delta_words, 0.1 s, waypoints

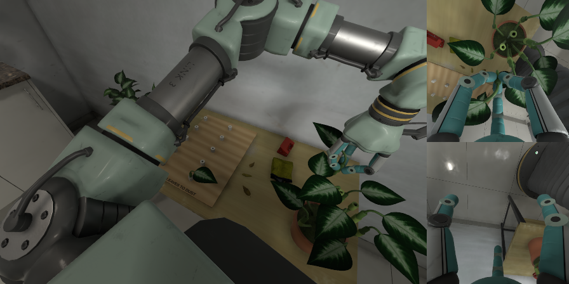R 474 500 -182, 0 100 0, -65 0 76, 142, tips 0 -82 147, 71 41 147, -71 41 147. L 308 351 257, -1 100 0, 43 1 -90, 5, tips 0 10 146, 10 -6 145, -9 -6 146. Base. Head 40 46. Camera 700, 0 72 69, 100 0 0

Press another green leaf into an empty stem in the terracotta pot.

R away 1 tipaway 0 L right 23 down 9 near 10 cw 14 close 5t500486492i484510489m519512487 B500500500
